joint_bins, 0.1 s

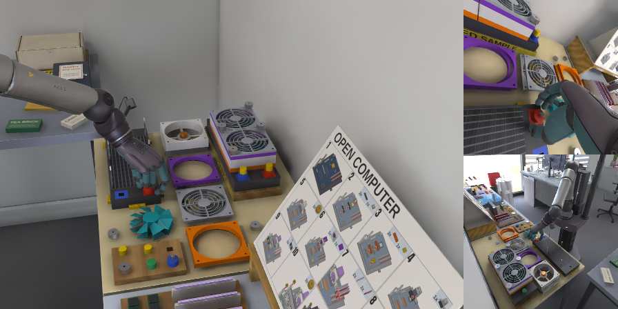R joints -22 19 -2 105 -45 48 92, 531 71 46, -1 0 -100, 72 -70 -1, 36, tips 15 21 124, 24 72 125, 7 72 125, -10 41 65, -22 40 59. Torso joints 501. Base. Camera 246 -1001 848, 36 76 -54, 91 -41 2

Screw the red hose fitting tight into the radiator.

143 124 136 133 141 108 87 96 128 128 128 128 128 128 128 128 128 128 128 128 128 127 129 128 128 128 128
